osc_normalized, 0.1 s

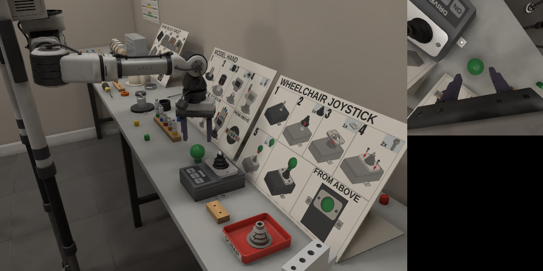R 511 -476 86, 0 0 -100, -72 70 0, 62. Base. Camera 7 -1273 541, 50 75 -43, 82 -57 -4

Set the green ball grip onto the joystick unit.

[-0.001, 0.000, -0.083, 0.000, 0.000, 0.000, -0.13, 0.000, 0.000, 0.000]
